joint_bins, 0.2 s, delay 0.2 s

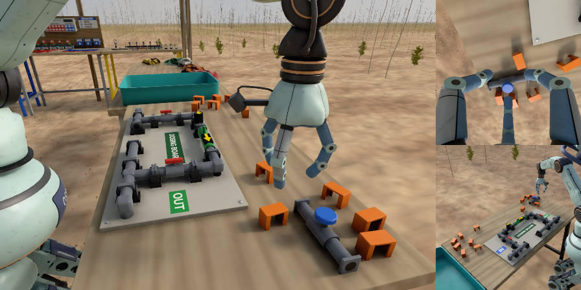R joints 43 38 70 7 66 -76, 430 -409 974, 0 1 -100, 87 50 0, 62, tips 0 -39 146, 34 20 146, -34 19 147. Torso joints 251. Base. Camera 150 -676 1197, 43 79 -43, 88 -48 -1

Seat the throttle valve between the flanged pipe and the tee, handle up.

126 151 94 127 139 116 112 128 128 128 128 128 128 128 128 128 128 128 128 128
